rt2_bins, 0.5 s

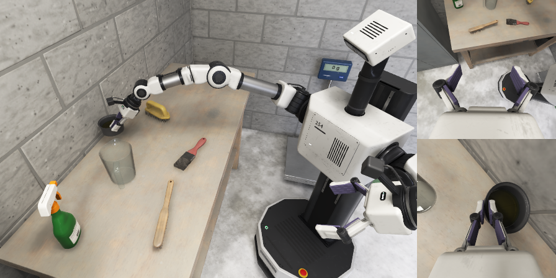R 817 -563 997, 65 -16 -74, 5 -96 26, 8. L 552 274 1258, 33 -68 -65, -87 -49 7, 96. Camera 900 425 1693, -37 -66 -65, -87 49 0

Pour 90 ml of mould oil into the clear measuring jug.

0 130 179 182 122 129 151 255 128 128 128 128 128 128 0
